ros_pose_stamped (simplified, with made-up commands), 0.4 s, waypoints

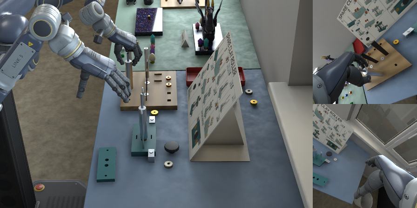R 361 -471 386, 0 0 -100, 100 0 0, 96, tips 15 -12 123, 21 106 124, 4 106 125, -13 107 122, -28 104 102. L 375 128 139, 1 17 -99, -100 0 -1, 28, tips 15 -25 124, 24 -68 126, 6 -68 126, -10 -40 66, -22 -39 59. Base. Camera 531 -1569 1100, -3 83 -56, 100 1 -3
right_pose: {position: {x: 0.3612, y: -0.4710, z: 0.3865}, orientation: {x: -0.707, y: -0.707, z: 0.000, w: 0.001}}
right_gripper: {position: 0.0960}
right_thumb: {thumb_x: 0.0149, thumb_y: -0.0120, thumb_z: 0.1231}
right_index: {index_x: 0.0211, index_y: 0.1056, index_z: 0.1242}
right_middle: {middle_x: 0.0039, middle_y: 0.1063, middle_z: 0.1253}
right_ring: {ring_x: -0.0125, ring_y: 0.1067, ring_z: 0.1216}
right_little: {little_x: -0.0281, little_y: 0.1044, little_z: 0.1022}
left_pose: {position: {x: 0.3755, y: 0.1279, z: 0.1392}, orientation: {x: -0.705, y: 0.704, z: 0.057, w: 0.063}}
left_gripper: {position: 0.0280}
left_thumb: {thumb_x: 0.0151, thumb_y: -0.0254, thumb_z: 0.1244}
left_index: {index_x: 0.0237, index_y: -0.0682, index_z: 0.1258}
left_middle: {middle_x: 0.0064, middle_y: -0.0685, middle_z: 0.1255}
left_ring: {ring_x: -0.0101, ring_y: -0.0401, ring_z: 0.0658}
left_little: {little_x: -0.0218, little_y: -0.0395, little_z: 0.0592}
base: {forward: 0.0000, left: 0.0000, turn_left: 0.000}

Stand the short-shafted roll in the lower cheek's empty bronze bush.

right_pose: {position: {x: 0.3614, y: -0.4710, z: 0.3859}, orientation: {x: -0.707, y: -0.707, z: 0.000, w: 0.001}}
left_pose: {position: {x: 0.3755, y: 0.1279, z: 0.1372}, orientation: {x: -0.705, y: 0.704, z: 0.056, w: 0.063}}
left_gripper: {position: 0.0049}
left_thumb: {thumb_x: 0.0151, thumb_y: -0.0298, thumb_z: 0.1244}
left_index: {index_x: 0.0237, index_y: -0.0601, index_z: 0.1258}
left_middle: {middle_x: 0.0064, middle_y: -0.0593, middle_z: 0.1256}
left_ring: {ring_x: -0.0101, ring_y: -0.0402, ring_z: 0.0655}
left_little: {little_x: -0.0216, little_y: -0.0394, little_z: 0.0592}
base: {forward: -0.0005, left: 0.0002, turn_left: 0.000}
